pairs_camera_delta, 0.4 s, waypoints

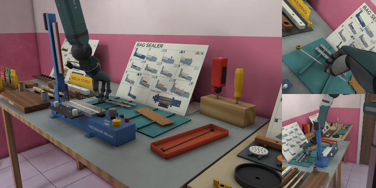R -170 20 1051, -3 97 24, 60 -18 78, 0, tips 15 38 124, 24 52 126, 6 54 125. Base. Camera 1138, -1 -96 -26

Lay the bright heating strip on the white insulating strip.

position x=+34 y=-42 z=-68 rotation rx=+0.2 ry=+6.1 rz=+1.5 grip=-1 thumb thumb_x=+1 thumb_y=+6 thumb_z=-2 index index_x=-1 index_y=-4 index_z=-1 middle middle_x=+0 middle_y=-3 middle_z=-1 | base forward=+0 left=+0 turn_left=+0.0
